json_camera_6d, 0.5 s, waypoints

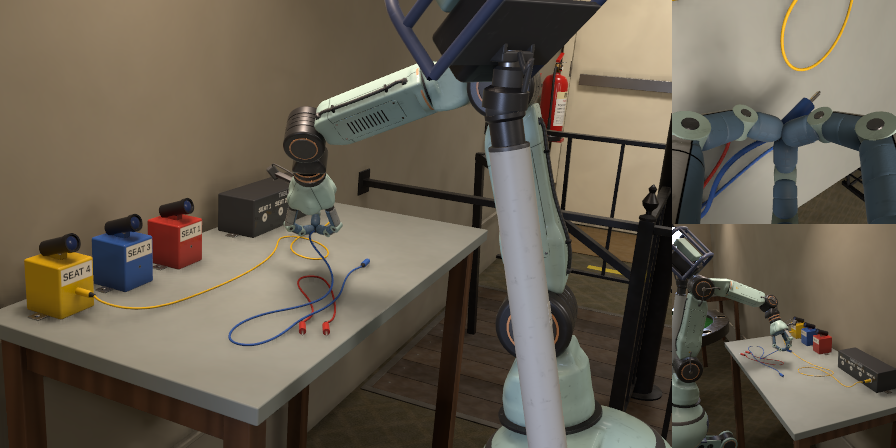R -41 12 1513, 5 66 75, 90 -36 26, 2, tips 0 -10 133, 6 4 130, -9 6 133. Base. Camera 1336, 5 -96 -27
{"arm": {"position": [-0.041, 0.012, 1.513], "rotation": [-0.438, -0.660, 0.611, 0.898, -0.355, 0.261], "gripper": 0.002, "thumb": [0.000, -0.010, 0.133], "index": [0.006, 0.004, 0.130], "middle": [-0.009, 0.006, 0.133]}, "base": [0.000, 0.000, 0.000]}

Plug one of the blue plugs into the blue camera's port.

{"arm": {"position": [-0.156, 0.020, 1.420], "rotation": [-0.819, -0.529, 0.221, 0.541, -0.587, 0.602], "gripper": 0.000, "thumb": [0.000, -0.006, 0.130], "index": [0.006, 0.003, 0.130], "middle": [-0.004, 0.002, 0.129]}, "base": [0.000, 0.000, 0.001]}
